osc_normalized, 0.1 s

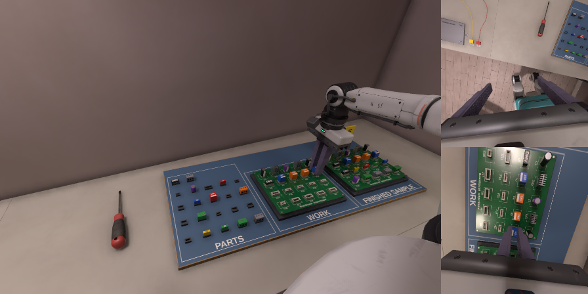R 325 -671 57, 1 0 -100, 91 -41 1, 15. L 350 129 396, 0 0 -100, 0 -100 0, 128. Base. Head -42 34. Camera 136 -60 524, 61 -56 -57, -68 -74 0

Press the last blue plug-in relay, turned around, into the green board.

[0.000, 0.000, 0.000, 0.000, 0.000, 0.000, 0.54, 0.000, 0.000, 0.000, 0.000, 0.000, 0.000, -1.00, 0.000, 0.000, 0.000, 0.000, 0.000]
